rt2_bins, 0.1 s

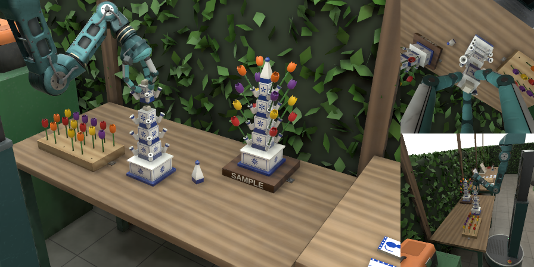R 406 -116 330, 16 -15 -98, -2 99 -15, 31, tips 0 -19 151, 22 13 152, -23 13 152. Base. Camera -561 -1070 836, 71 54 -45, 60 -80 -1

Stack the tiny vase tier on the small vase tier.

0 129 128 127 128 128 128 228 128 128 128 128 128 128 128 129 128 128 128 128
